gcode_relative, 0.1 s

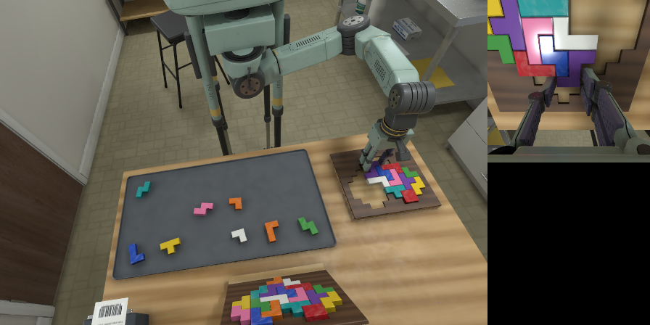R 571 326 39, 0 0 -100, -3 -100 0, 40. Base. Camera 942 -56 704, -56 0 -83, 14 98 -10

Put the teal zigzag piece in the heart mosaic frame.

G91 G1 X-0.1 Y-3.5 Z6.1 A0.0 B0.0 C-0.2 S39.0
